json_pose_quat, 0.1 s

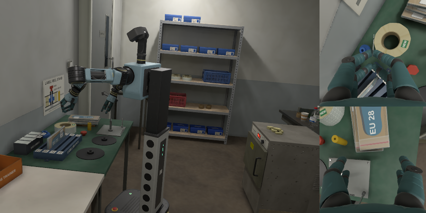R 389 -90 942, 29 26 -92, 40 -91 -14, 112, tips 19 -66 131, 19 66 131, -19 67 131, -19 -66 131. L 487 267 1009, 51 10 -86, -49 -78 -39, 0, tips 18 6 130, 19 -5 131, -19 -7 130, -19 4 131. Base. Camera -783 1649 1533, 36 -90 -25, -92 -39 8
{"right": {"position": [0.389, -0.090, 0.942], "rotation": [0.104, -0.961, -0.188, -0.172], "gripper": 0.112, "thumb": [0.019, -0.066, 0.131], "index": [0.019, 0.066, 0.131], "middle": [-0.019, 0.067, 0.131], "ring": [-0.019, -0.066, 0.131]}, "left": {"position": [0.487, 0.267, 1.009], "rotation": [0.133, -0.914, 0.302, -0.234], "gripper": 0.000, "thumb": [0.018, 0.006, 0.130], "index": [0.019, -0.005, 0.131], "middle": [-0.019, -0.007, 0.130], "ring": [-0.019, 0.004, 0.131]}, "base": [0.000, 0.000, 0.000]}

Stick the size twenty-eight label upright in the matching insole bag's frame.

{"right": {"index": [0.019, 0.067, 0.131], "ring": [-0.019, -0.067, 0.131]}, "left": {"position": [0.500, 0.231, 1.005], "rotation": [0.189, -0.851, 0.455, -0.185], "thumb": [0.018, -0.004, 0.126], "index": [0.019, 0.010, 0.122], "middle": [-0.019, 0.008, 0.123], "ring": [-0.019, -0.011, 0.122]}, "base": [0.000, 0.000, -0.001]}
